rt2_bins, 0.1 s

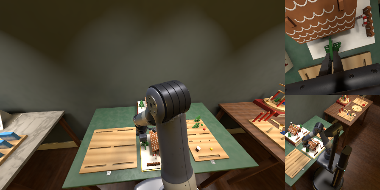R 396 93 113, 0 -11 -99, -100 2 0, 8. Base. Camera 28 145 782, 81 -9 -59, -11 -99 0

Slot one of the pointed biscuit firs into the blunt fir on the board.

0 128 125 127 134 127 128 240 128 128 128
